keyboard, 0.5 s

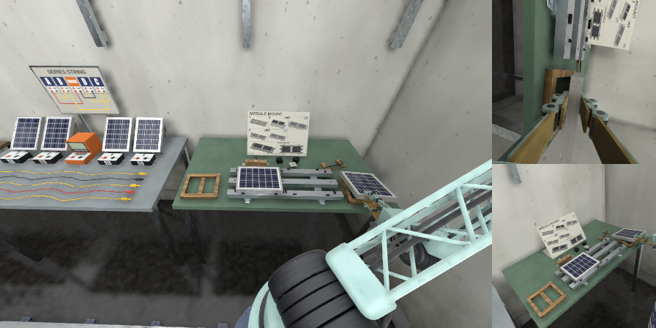R 600 698 573, 12 29 95, 4 -96 29, 24. Base. Camera 1605, 0 64 76, 100 0 0

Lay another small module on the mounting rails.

> d3 r50 w22 k13 j1 x24
